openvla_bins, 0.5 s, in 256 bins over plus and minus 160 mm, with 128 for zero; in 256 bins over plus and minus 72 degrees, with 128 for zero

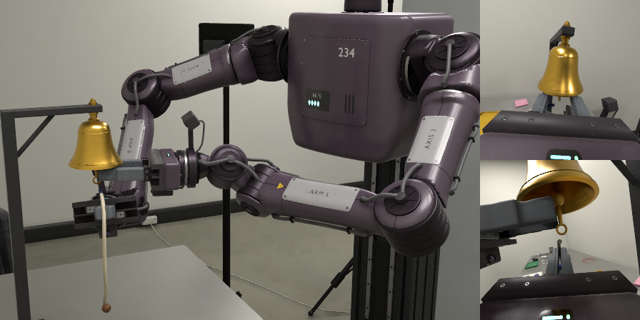R -223 87 1057, 17 -6 -98, -98 11 -17, 4. L -228 18 1094, -98 3 -20, -20 -24 95, 40. Base. Camera 567, 0 -97 -24

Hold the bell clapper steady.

122 126 123 126 126 133 0 120 128 126 128 128 128 93 128 128 128
